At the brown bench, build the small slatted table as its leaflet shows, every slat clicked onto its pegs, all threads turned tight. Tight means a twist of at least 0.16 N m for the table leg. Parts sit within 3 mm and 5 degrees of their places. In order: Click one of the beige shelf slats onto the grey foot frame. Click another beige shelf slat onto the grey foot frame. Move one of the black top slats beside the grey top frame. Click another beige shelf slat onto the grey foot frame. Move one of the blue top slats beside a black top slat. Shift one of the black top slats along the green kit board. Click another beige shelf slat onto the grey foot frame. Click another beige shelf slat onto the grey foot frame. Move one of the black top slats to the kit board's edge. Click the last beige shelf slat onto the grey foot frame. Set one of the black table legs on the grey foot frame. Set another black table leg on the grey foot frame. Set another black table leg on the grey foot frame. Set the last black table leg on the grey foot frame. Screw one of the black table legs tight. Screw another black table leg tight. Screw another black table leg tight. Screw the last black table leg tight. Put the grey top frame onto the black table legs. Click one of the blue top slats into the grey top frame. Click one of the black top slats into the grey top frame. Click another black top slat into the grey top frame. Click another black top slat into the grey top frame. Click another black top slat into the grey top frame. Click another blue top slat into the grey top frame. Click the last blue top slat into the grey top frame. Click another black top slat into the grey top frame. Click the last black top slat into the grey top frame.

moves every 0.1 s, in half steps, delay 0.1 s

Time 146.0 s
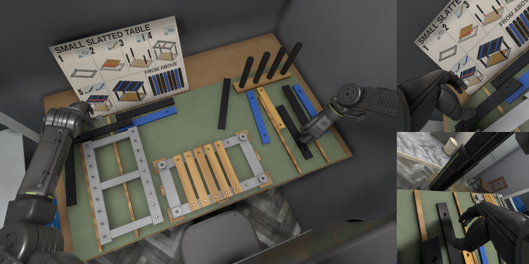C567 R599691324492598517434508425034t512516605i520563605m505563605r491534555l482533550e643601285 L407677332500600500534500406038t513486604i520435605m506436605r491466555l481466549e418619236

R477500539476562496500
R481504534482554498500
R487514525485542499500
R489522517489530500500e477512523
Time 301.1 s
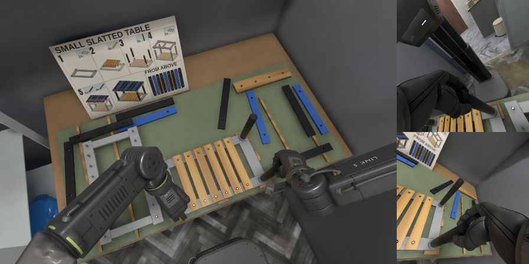C567 R557661285500600500513500599019t514520604i520552605m505552605r492536547l482535543e618579272 L481661257500600500435500576019t510478604i520446605m505446605r491464547l482465543e441587216

R499496497498448499500t499499500i500502500m500502500 L501496496500448500500t500501500i500498500m500498500e476496472
R500500496498408499500t499498500i500503500m500503500e592526465 L501498496500408500500t500502500i500498500m500498500
R498500495498376499500e631552446 L501498498499376502500i500498500m500498500e439500422
R500500494500362500500e637570435 L503498499500362500500e433516403
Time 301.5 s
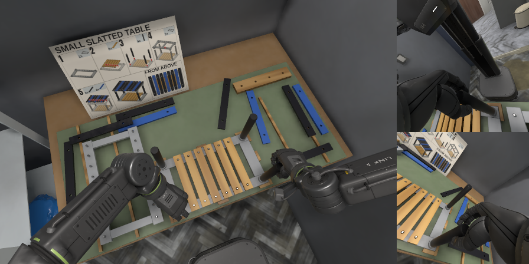C567 R556661285501600499481501598025t513518605i520555605m505555605r492535547l482535543e624578270 L481661257500600500414500551024t509480604i520444605m505444605r491464547l482465543e437586212

R503498497499360502500t500501500i500503500m500503500r500500502l500499503e608562437 L502496501500360500500
R503498499501362503500t500502500r500501504e568530455 L502498501501362498500t501500500i500498500m500499500r500500501l500500501
R500496500500378504500 L500498500501378498500t502499500r500501505l501502502e471478434
R497494503502394507500r500500502l500500501e501486496 L500498500501394498500t502499500r500501504l500501504
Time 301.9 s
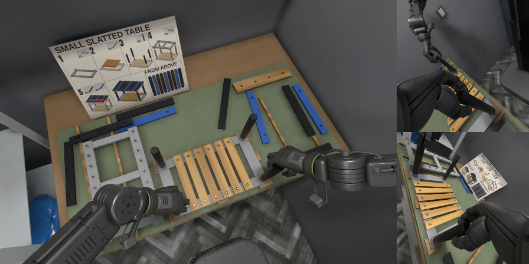C567 R557662284504600499417504556027t513518605i520558605m505559606r492535550l482534545e643588261 L481661258498600499403498475026t510481604i520442606m505442605r492465547l482465543e428586197

R497494503500408504500l500500501e496500505 L500498500503406499500t502499500l500501503
R497496501500416504500r500499502l501499502e493528508 L501498498501414498500m501499500r500502503e510442497
R500496500499420502500t499501500r500499503l501499502 L506496496501422498500l500500501e501480492
R501498496499422504500l501499502 L506498496501426498500r500501503l500500501e482542472
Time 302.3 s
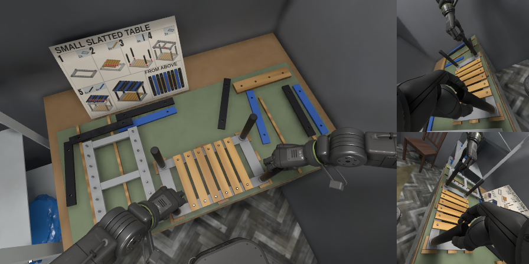C567 R557661285502600500400502506027t513519605i520558605m505559605r492535552l482534547e643587260 L481661258499600499430499429026t512480604i520441606m505442605r492467552l482467547e427577193

R498496495499422504500l500499502 L503496499502424501500l500500501
R498498495499408502500r500500502 L496498500502406501500l501500501
R498498495500386500500l500500501 L493496502502384501500r500499501l501500501
R501498496500370500500l500500501e413510551 L495496502502368501500l500500501
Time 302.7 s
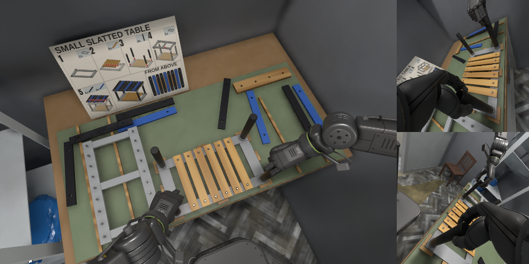C567 R557661285501600500409501460026t512520605i520558605m505559605r492534555l482532549e639592263 L481661257500600498469498405026t512480604i520441606m506441605r492467555l482467548e424585189

R501498496497360501500e395496553 L497496503504360501500l500500502e535524583
R501500496497358501500e379470551 L501498503504358501500e559480618
R501500496498360499500e364436546 L503498499501362503500e595416641
R503498499501394498500e385430530 L499498497501394504500e596404621
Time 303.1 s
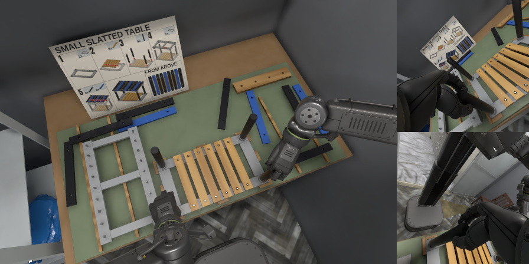C567 R557661284500600500464500407026t513519605i520558605m505559605r492534556l482532550e624593271 L481661258502600499545498411026t512480604i520441606m506441605r492466555l482467550e428590199

L495496496500438506500
L495496496500474504500
R504496495501494498500
hold
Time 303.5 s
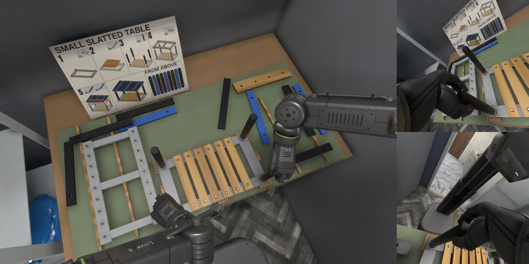C567 R557661284500600500499500400026t512520605i520558605m505559605r492534556l482532550e611584275 L481661258501600500574499433027t512481604i520441606m506441605r492466555l482467550e440578214

Lt501499500
hold
hold
R499502497502502501500t500503500m500498500 L501500498500502500500t500499500i500502500m500502500e509492505
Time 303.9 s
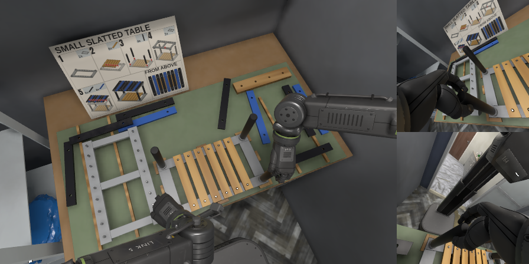C567 R557661284501600500500500400026t512519605i520558605m505559605r492534556l482532550e610584275 L481661258500600500574499433027t513481604i520441606m506441605r492466555l482467550e440578214

R497502497501504503500t500506500i500496501m500495500 L501500498500504500500t500499500i500506500m500505500e511486506
R499502497501506503500t500501500m500495500 L501500498502506501500t500499500m500505500e512482507
R500500496499506502500i500495500m500494500 Lt501500500i500506500m500506500e509482503
R500500496500506500500i500493500m500494500 L501500496500506500500t500499500i500506500m500506500
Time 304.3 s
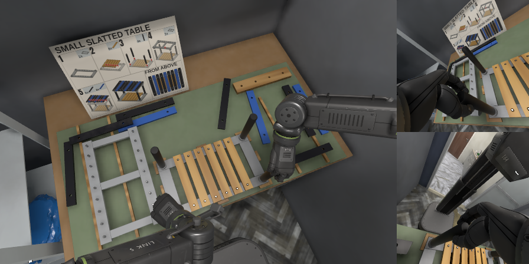C567 R557661284500600500498500400022t513520605i520555606m505554606r492534556l482532550e611584275 L481661258500600500573500432022t512481605i520447606m506446605r492466555l482467550e441576214

R499500497500514500500i500493499m500500499 L501500498500512500500i500501500m500503500
R501500498500548500500t501507499i499498499m500498499e531498492 L501500498500550500500t500491498i499504498m499503498l500500499
R500500500500590500500t501516496i498495497m500494497r500500498l501501499e571512481 L503500497500590500500t501483496i498508497m499506496r500500498l500500498e437522428
R498500499500622500500t502522493i498491496m499490496l501500498e605528468 L503500497500624500500t502477493i498511496m499509495l501500498e412548391
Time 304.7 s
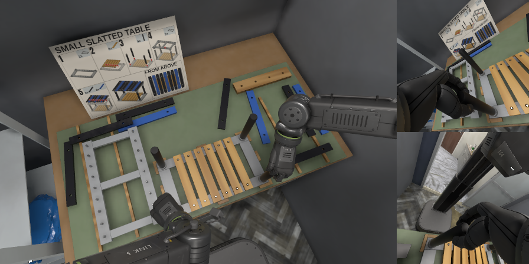C567 R556661284500600500483500402020t512520605i521552606m505552605r492534556l482533550e613584275 L481661258500600500562500422019t513480604i520448605m505448605r492466555l482467550e441574213

R499498497500638500500r500500497l501500498e620538457 L503498497500636500500t501479493r500500497l501500498e406572372
R499498497499642502500t503521493i498489496m499489495l500500498 L501498496500642500500t502479494i498512496m500510496l501500498e425570379
R501498498499638502500m500490496r500500498l500500498 L501498496501640498500r500500498e455538413
R500498500501620504500t504522493r500500498l500500498e572494456 L501498496503622497500r500500498l500500498
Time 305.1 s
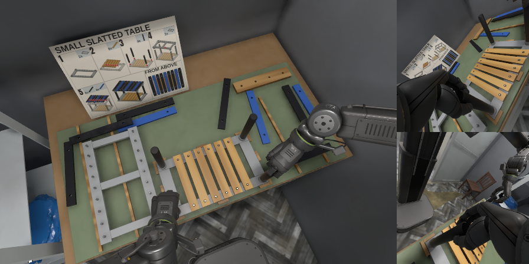C567 R556661285501600501419501441017t512522604i521552605m505551605r492534552l482533547e631588268 L481661258499600497491497400018t513478604i520448606m505448605r492466552l483467547e427582195

R501498498501602503500i498490497r500500498e554500464 L501498496504602495500
R501498498501588503500r500500498l500501498 L501498498503586497500m500512495r500500498l500500498e512460515
R501498498499584502500e527494480 L500498500503582499500e504504512
R499498496499590502500r500500498l500501498e526510482 L498498499502588501500r500499498l500499498
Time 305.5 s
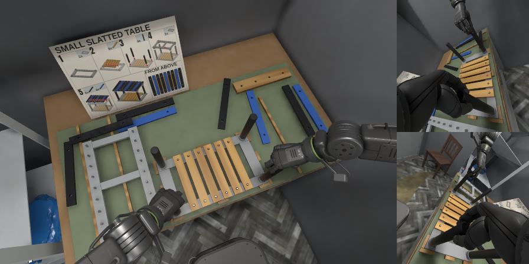C567 R556661285501600501400501497017t512522604i521552605m505552605r492534550l482533545e641587262 L482661258499600499436498423018t513478604i521448606m505447605r492467550l482467545e426579191

R498500495497596501500e528546482 L500498496501598498500
R499500497500610500500 L500498496499612497500
R500498500500626500500t505521493m499489495r500501499l500501499 L502498494500626496500t499480493m499511495r500499499l500499499
R500498500502638501500 L500498494499636496500
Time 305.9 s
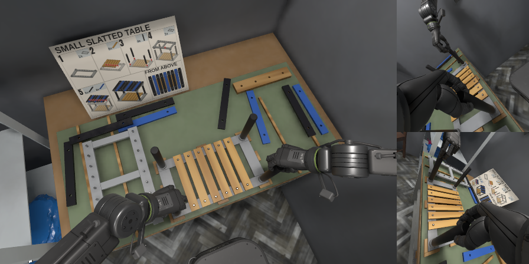C567 R557661285501600499413501550017t511523604i521552605m505553606r492534548l482534543e645591259 L482661258498600499405498469018t514478605i521448606m506448605r492466548l482466543e426587193

R500498500504642501500e439528546 L500498494500640496500e550528591
R498498499504636501500e409500562 L500498496499636497500e560504597
R495498496502628501500i497489496r499501499 L500498496498628499500r499499499
R499498497503610499500e352386567 L499496497500608500500e567460584
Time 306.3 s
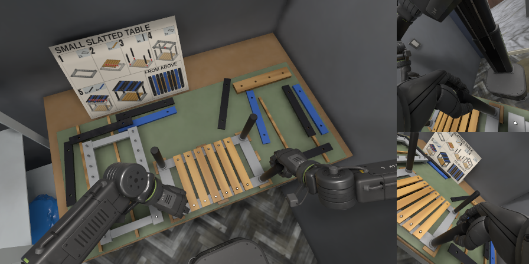C567 R557661285499600499473501596017t511522604i520552605m504552605r492535548l482535543e638596264 L482661257500600500411500545018t512478604i521449606m505448605r492465547l482465543e432592206

R501496498503574497500e377392544 L499496497500572500500
L497496497
R503496499
hold
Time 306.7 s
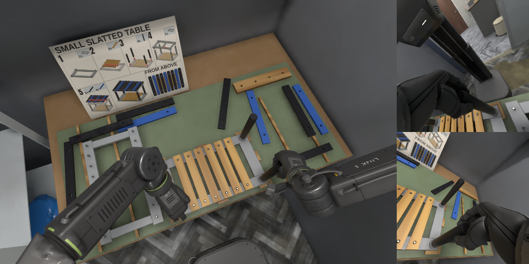C567 R557661285499600500513500599017t510522604i519552605m504552605r491536547l482535543e620582272 L482661257501600500435500576018t513478604i521449606m505448605r491464547l482465543e440588216

hold
hold
hold
hold
L499496497
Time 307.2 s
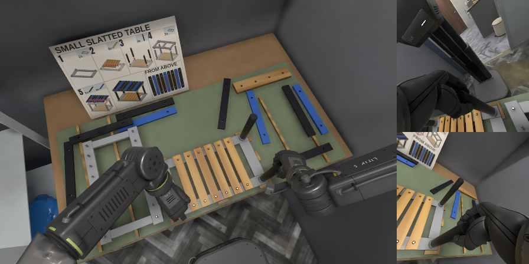C567 R557661285500600500514500599017t512522604i519552605m504552605r491536547l482535543e619581272 L482661257500600500435500576018t512478604i521449606m505448605r491464547l482465543e440587216

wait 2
R498496499500498500500t503514496i499492497m501494497e494490500 L499494497500498500500t501486496i498508497m500507497
R498494499500494500500t501503499i500498499m500498499e496484499 L499492497499496502500t500497499i500502499m500502499
R498494499500492500500t500499500i500501500m500501500e499484497 L499492497499492502500t500501500i500499500m500499500
R499494497500484500500i500502500m499502500 L501494498500484500500t500501500i500499500m500499500e499490497
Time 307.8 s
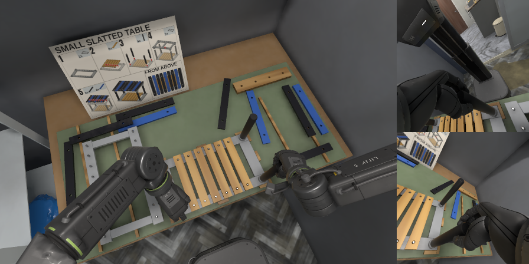C567 R557661285500600500512500599020t512520604i519553605m504552605r491536547l482535543e619580272 L481661257500600500434500575020t512479604i521448606m506447606r491464547l482465543e440587216

R497496497500450500500t500499500i500503500m500502500 L501496498502448501500t500502500i500499500m500499500
R498498495500408500500t500499500i500503500m500503500e592524465 L501498498502408501500t500502500i500498500m500498500
R500500496500378500500t500498500i500503500m500503500e628552447 L501498498502378501500t500503500i500497500m500497499e438510420
R502500494500364500500e637568435 L503498499501364498500t500501500i499497500
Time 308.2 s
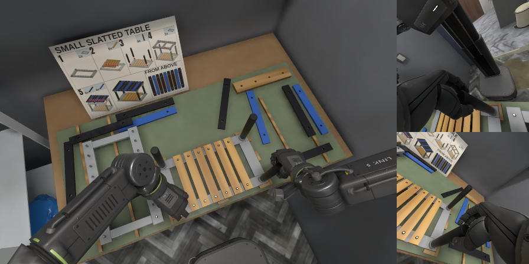C567 R556661285500600499480501598025t512518605i519556605m504555605r491536547l482535543e624579270 L481661257499600500414499551025t512481604i521445606m506444606r491464547l482465543e437586212

R503498497502362501500t500501500i500502500m500503500r500499502l500500501e608560437 L502498501501362498500e442508404
R503498497501364503500m501502500r500499505l500498504e568530455 L500498500501364498500t500498500i500497499m500498500r500500501l500501501
R500496500500376504500t501502500r500500504l500499503 L499498502501378498500m500499500r500502505l500502504e471484434
R499496502500392504500r500500502l501498503e499484497 L500498500503392499500i500499500r500501504l500501503
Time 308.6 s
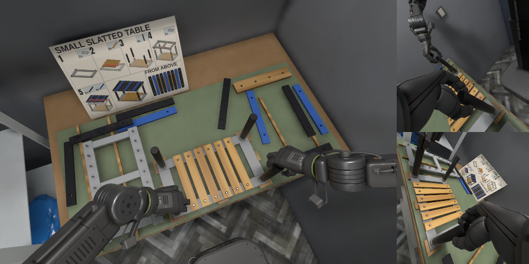C567 R557661284502600499417503556027t512519605i519558605m504558605r491534550l481534545e643588261 L481661258498600499403498476027t512481604i520442605m506442605r491464548l482466543e428586197

R499496504502406505500r500500502l501499503e493502506 L500500500503404499500l501501505e502444482
R497496501500414504500e493528508 L501498498503412499500r501502503e505448491
R500496500501418503500r500500502 L506496496501420496500r501502503l501500503e495492485
R500496496499418502500t500501500r500500502l500500501 L506496496501422496500e484546475
